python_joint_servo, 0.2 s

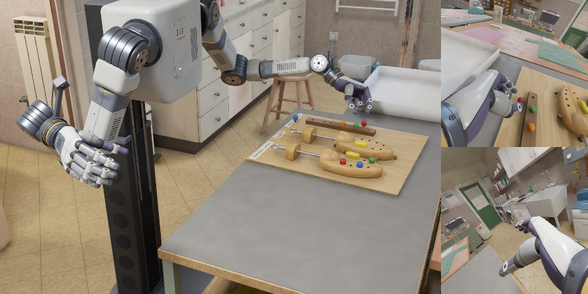R joints -20 3 96 137 86 -77 34, 224 -513 253, 87 31 -38, 40 -90 18, 96, tips 15 -12 123, 21 106 124, 4 106 125, -13 107 122, -28 104 102. L joints 0 42 9 96 68 -46 33, 570 387 61, 34 -69 -64, -90 -44 0, 13, tips 15 -27 124, 15 -67 125, 7 -44 74, -10 -40 66, -21 -39 60. Torso joints 744. Base. Camera 788 -1280 725, -36 82 -44, 92 39 -3
right.servo_j([-0.355, 0.060, 1.675, 2.389, 1.505, -1.341, 0.587])
right.gripper.move(0.096)
right.move_thumb(0.015, -0.012, 0.123)
right.move_index(0.021, 0.106, 0.124)
right.move_middle(0.004, 0.106, 0.125)
right.move_ring(-0.013, 0.107, 0.122)
right.move_little(-0.028, 0.104, 0.102)
left.servo_j([-0.004, 0.737, 0.153, 1.674, 1.195, -0.803, 0.574])
left.gripper.move(0.013)
left.move_thumb(0.015, -0.027, 0.124)
left.move_index(0.015, -0.067, 0.125)
left.move_middle(0.007, -0.044, 0.074)
left.move_ring(-0.010, -0.040, 0.066)
left.move_little(-0.021, -0.039, 0.060)
torso.move(0.744)
base.move(0.000, 0.000, 0.000)

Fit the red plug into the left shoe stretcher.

right.servo_j([-0.354, 0.060, 1.673, 2.389, 1.503, -1.341, 0.587])
left.servo_j([0.025, 0.712, 0.118, 1.643, 1.173, -0.785, 0.564])
left.move_thumb(0.015, -0.027, 0.125)
left.move_middle(0.006, -0.044, 0.074)
left.move_ring(-0.010, -0.040, 0.065)
left.move_little(-0.021, -0.039, 0.059)
